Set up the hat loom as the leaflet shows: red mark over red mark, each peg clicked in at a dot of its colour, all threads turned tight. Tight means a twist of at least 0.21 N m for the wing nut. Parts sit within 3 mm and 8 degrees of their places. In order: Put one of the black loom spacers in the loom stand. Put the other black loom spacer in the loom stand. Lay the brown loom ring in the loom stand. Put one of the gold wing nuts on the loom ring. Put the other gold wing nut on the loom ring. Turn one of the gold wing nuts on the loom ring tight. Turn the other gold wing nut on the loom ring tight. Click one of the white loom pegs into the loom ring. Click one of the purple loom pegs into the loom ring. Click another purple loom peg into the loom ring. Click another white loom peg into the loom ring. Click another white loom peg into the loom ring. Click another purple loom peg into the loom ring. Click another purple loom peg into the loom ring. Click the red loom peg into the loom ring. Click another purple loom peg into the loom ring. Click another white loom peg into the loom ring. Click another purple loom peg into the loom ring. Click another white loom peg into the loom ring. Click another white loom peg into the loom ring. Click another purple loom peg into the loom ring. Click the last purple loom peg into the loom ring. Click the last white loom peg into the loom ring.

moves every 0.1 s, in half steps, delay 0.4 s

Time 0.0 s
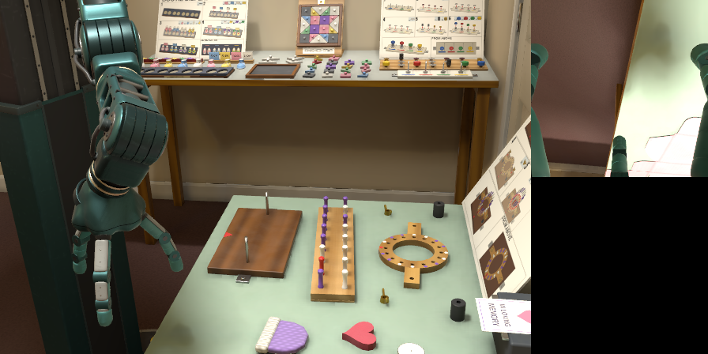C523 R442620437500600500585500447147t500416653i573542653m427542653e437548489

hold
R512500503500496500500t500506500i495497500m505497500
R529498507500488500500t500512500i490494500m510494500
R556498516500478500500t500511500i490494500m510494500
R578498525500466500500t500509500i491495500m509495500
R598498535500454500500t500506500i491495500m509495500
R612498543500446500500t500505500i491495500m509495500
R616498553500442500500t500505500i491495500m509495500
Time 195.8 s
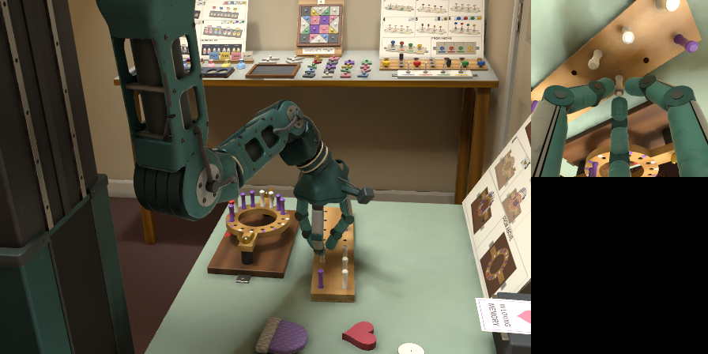C523 R518639487500600500404500472009t500488653i512507652m489506653e469577425

R501500498t500511493i485492490m514492490
R500490500t500519488i477487482m523487482
R499476504t500521487i475486480m525485480
R489462518500492500500i476486481
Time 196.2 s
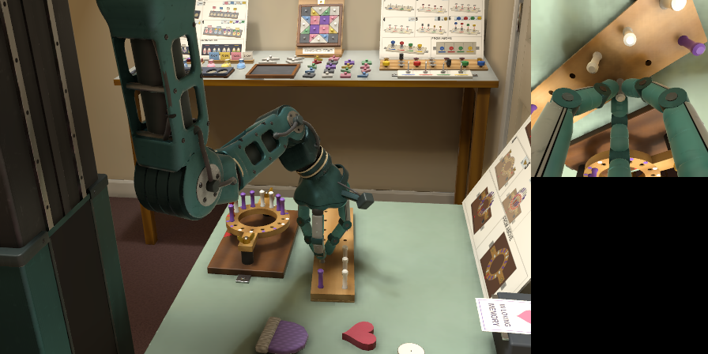C523 R518639487500600500404500473004t500490653i510506653m491505653e469577425

R475454536500484500500t500519488
R460452559500480500500i476486482
R449456575500476500500
R449460575499476502500
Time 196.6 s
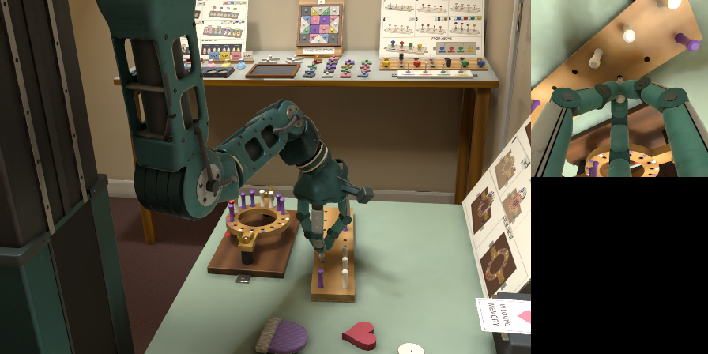C523 R517635489500600500405500470001t500492652i508505652m493504652e469577425

R456466566499480502500
R466484551500484500500
R475500536502488501500
R486512519501492502500
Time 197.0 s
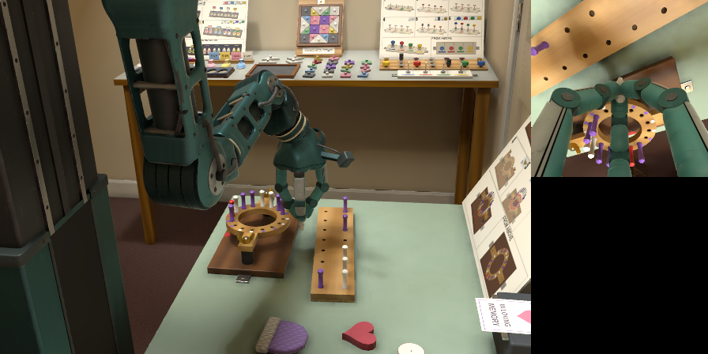C523 R506624505500600500412500453001t500492652i508505652m493504652e471576433

R496518505
R501514498
R501506498
hold
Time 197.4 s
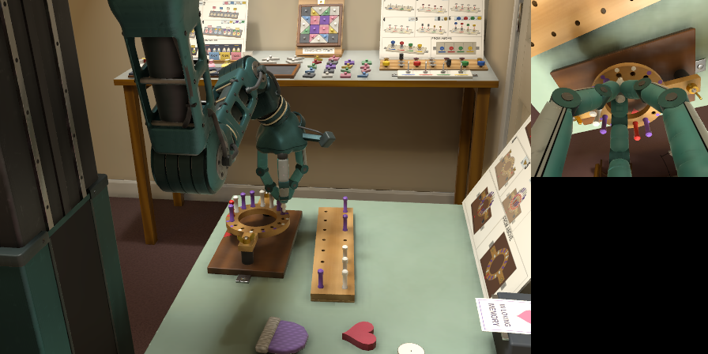C523 R501625512500600500416500446001t500492652i508505652m493504652e471575438

hold
R501502502
R501506502
R501512502
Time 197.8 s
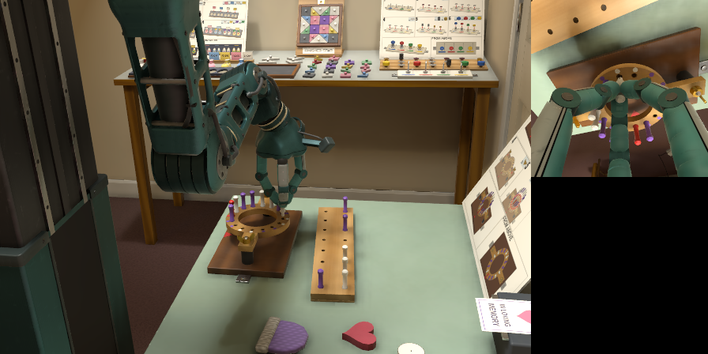C523 R502626511499600500416500446001t500492652i508505652m493504652e471575438

R500518500
R499522498
R499526496
R499522496
hold
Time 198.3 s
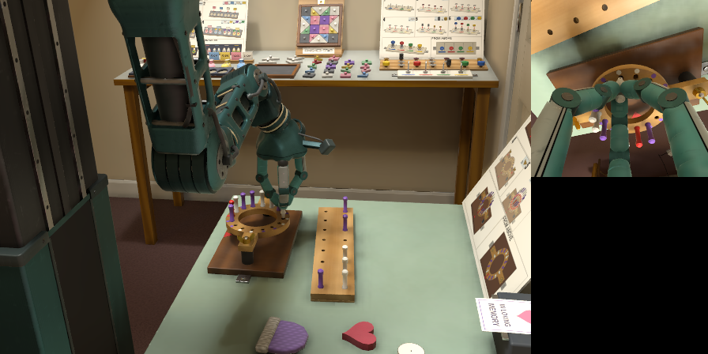C523 R502628512499600500416500446001t500492652i508505652m493504652e472575438

hold
hold
R499508498t500510495i487493493m513492492
R499506498t500501500i499500500m501500500
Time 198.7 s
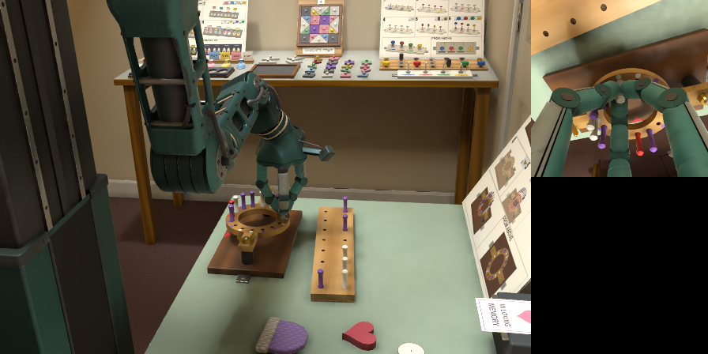C523 R502630512500600501416500446001t500492652i508505651m493504651e471575438

R501502498t500499500i501500500m499500500
R501500498t500499500i501501500m499501500
R501500498t500498499i501501499m499501499
R499494498t500498499i502501499m498501499
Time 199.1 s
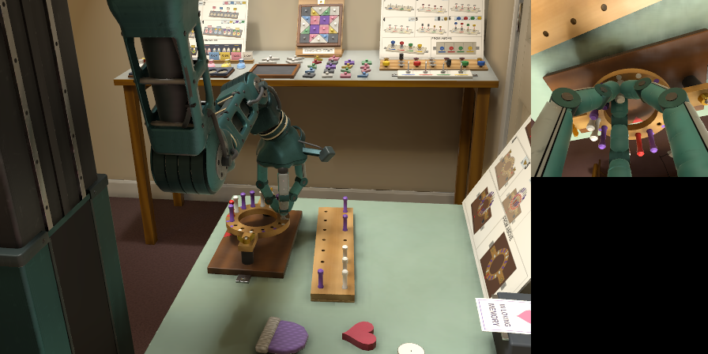C523 R502630512500600501416500446001t500491652i509505652m492504652e471575438

R499474498t500492500i506503500m494503500
R504456499500502500500m494503501
R524454505500506500500i504502501
R548466508500512500500
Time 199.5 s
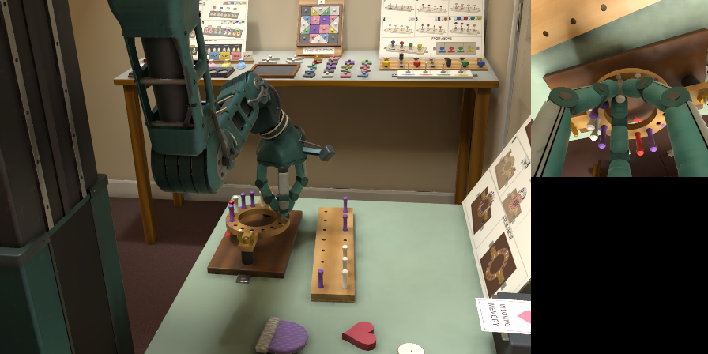C523 R502630512499600500416500446006t500489652i511506652m490506652e471575438

R576496512500518500500
R596528514498520499500
R596538514498518499500
R586536513501516498500
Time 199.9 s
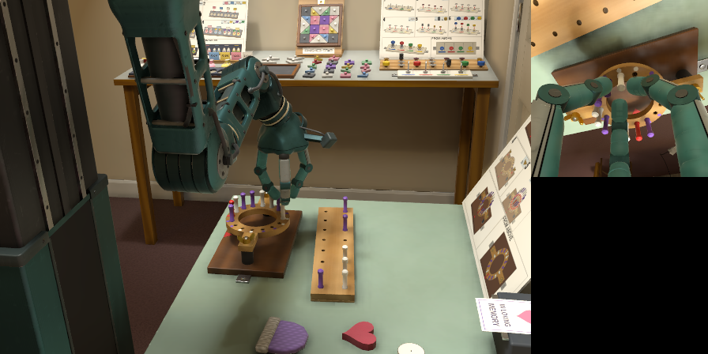C523 R507621512499600501413500450019t500482652i516509652m485509652e473574441

R562534508501514498500
R540534505501510498500
R518528503501506498500
R504518501
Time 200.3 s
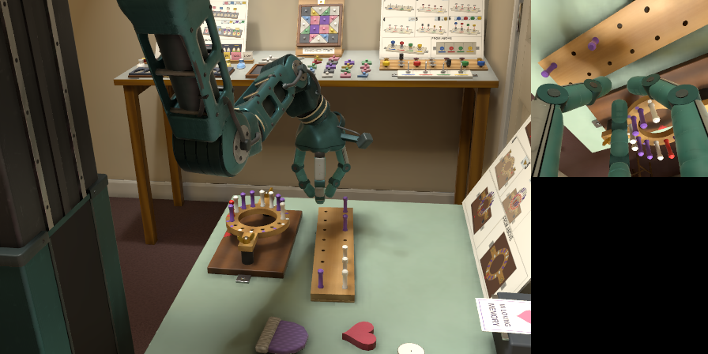C523 R524627515499600500408499461020t500481652i516509652m484509652e481571449

R500510500
hold
hold
hold
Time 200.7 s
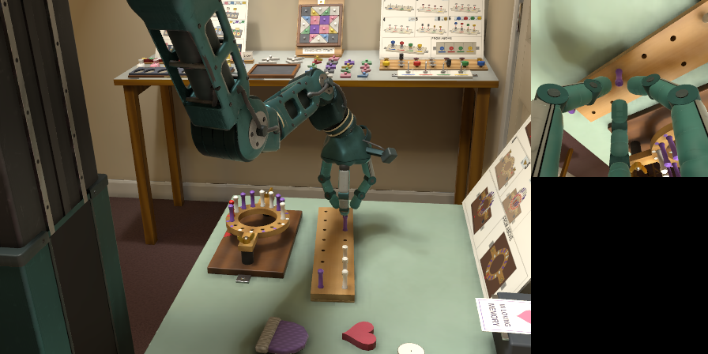C523 R532634516499600500405499468020t500481652i516509652m484509652e484569453

R498516499t500504500i496498500m504498500
R498528499
R500526500t500504500i496498500m504497500
R502518501t500504500i496498500m505497500
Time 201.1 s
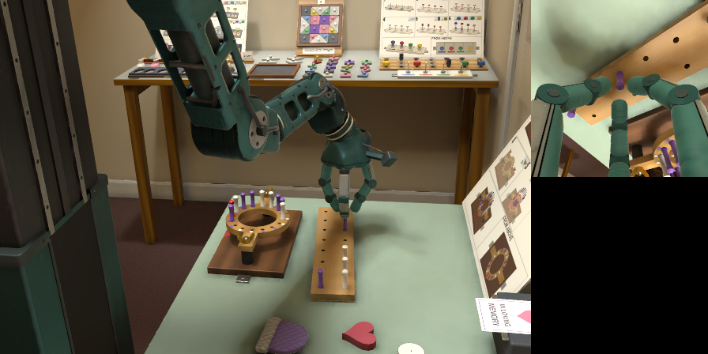C523 R532634516500600500405500468020t500482652i516509652m484509652e484569452

R501510498t500504500i496498500
Rt500504500i496498500m505497500
Rt500504500i496497500m505497500
R500498500t500503498i496497497m505497497
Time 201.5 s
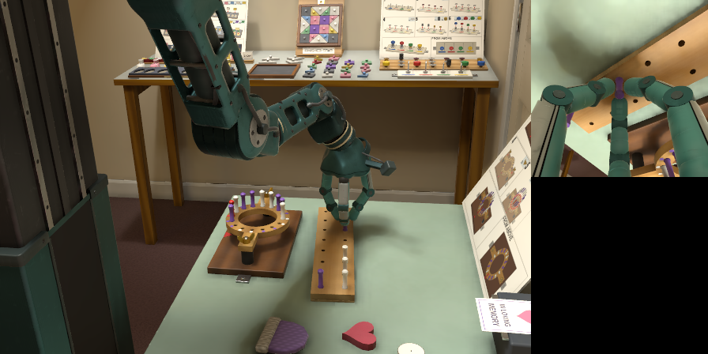C523 R532640516500600500405500468008t500487652i511506652m490506653e484569453

R500488500t500511494i486492491m514492490
R498474499t500518489i477487482m523487481
R494452500502494501500t500520488i475485481m525486480
R484432497500486500500t500519488
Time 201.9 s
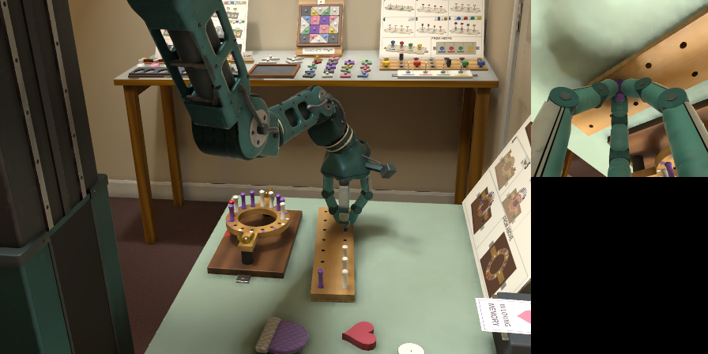C523 R532639516500600500405500468004t500489653i509505653m492505654e484569453

R460422493500482500500
R432424489500480500500
R411444484500480500500
R397462482498480501500
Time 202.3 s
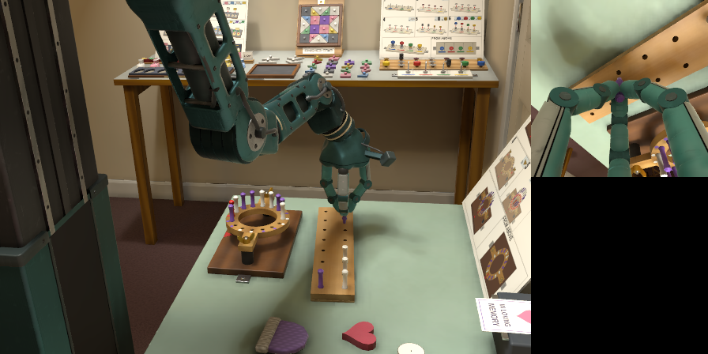C523 R530630515500600500407500463001t500491651i508505652m493504652e483570450

R390472483498478501500
R389474482499478502500
R389478482499480502500
R393488481499480502500
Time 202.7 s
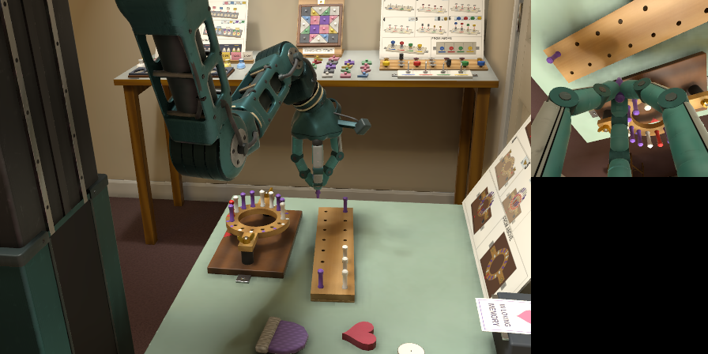C523 R510616512501600501415501448001t500491651i508505652m493504652e475574443

R411518484499480502500
R432546489498482501500
R460556495498486501500
R484552497499490502500
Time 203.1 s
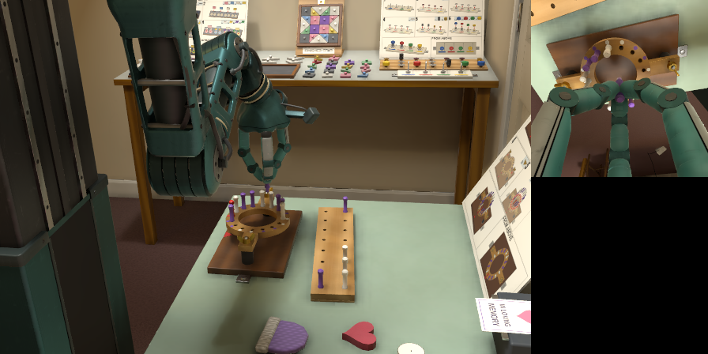C523 R489612509501600501423501437001t500491651i508505652m493504652e469576435

R496540499
R500528500
R500514500
hold
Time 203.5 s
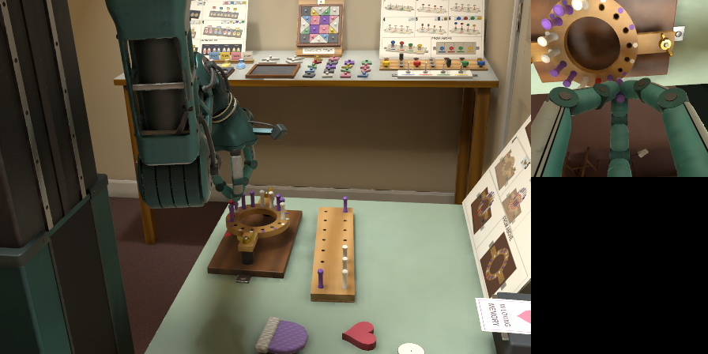C523 R479623507500600500430500428001t500491651i508505652m493504652e467576430

hold
R499502502
R498508501
R498514501
